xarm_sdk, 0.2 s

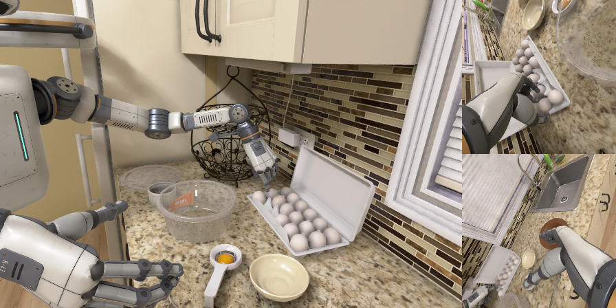R 513 -95 260, 26 92 -28, 88 -35 -34, 96, tips 15 -12 123, 21 106 124, 4 106 125, -13 107 122, -28 104 102. L 519 458 95, 8 41 -91, -71 67 24, 33, tips 15 -13 124, 15 -80 126, 6 -44 74, -10 -40 66, -22 -39 59. Camera 710 -327 477, -33 88 -34, 93 36 3
right.set_servo_cartesian([512.9, -95.2, 259.8, -129.8, -64.0, 21.3])
right.set_gripper_position(850)
right.move_thumb(14.9, -12.0, 123.1)
right.move_index(21.1, 105.6, 124.2)
right.move_middle(3.9, 106.3, 125.3)
right.move_ring(-12.5, 106.7, 121.6)
right.move_little(-28.2, 104.3, 102.2)
left.set_servo_cartesian([519.3, 458.3, 94.6, 165.2, 20.1, -138.6])
left.set_gripper_position(296)
left.move_thumb(15.0, -13.4, 124.2)
left.move_index(14.7, -80.1, 125.6)
left.move_middle(6.4, -43.6, 74.0)
left.move_ring(-10.1, -39.7, 65.7)
left.move_little(-21.6, -39.4, 59.2)

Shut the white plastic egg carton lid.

right.set_servo_cartesian([512.8, -95.2, 259.8, -129.8, -64.0, 21.3])
left.set_servo_cartesian([526.8, 460.0, 121.4, 170.6, 21.0, -128.7])
left.set_gripper_position(295)
left.move_thumb(15.0, -13.5, 124.3)
left.move_index(14.7, -80.0, 125.6)
left.move_middle(6.4, -43.6, 74.1)
left.move_ring(-10.4, -39.7, 66.2)
left.move_little(-21.4, -39.4, 59.2)
